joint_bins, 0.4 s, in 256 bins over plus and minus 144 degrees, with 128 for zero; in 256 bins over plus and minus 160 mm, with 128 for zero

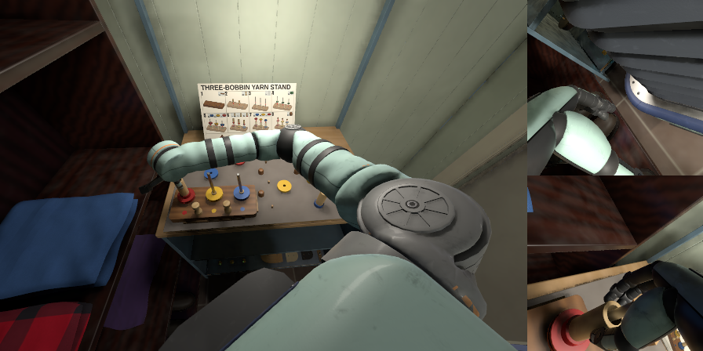R joints 67 32 -66 95 65 -99 108, 528 -40 958, 0 0 -100, 100 -4 0, 29, tips 13 18 105, 20 59 105, 5 60 105. L joints -16 14 -31 42 -37 3 38, 40 247 466, -25 13 -96, -85 44 28, 81, tips 13 10 103, 18 -89 104, 3 -90 105. Torso joints 311. Base. Head -36 48. Camera 87 -45 1436, 50 -39 -77, -58 -81 4

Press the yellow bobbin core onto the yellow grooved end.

130 132 131 132 133 125 128 146 128 124 128 128 133 128 129 133 128 128 128 128 128 128 128 128 255 128 128 128 128 128 128 128 128 128 128 128 128 128 128 128
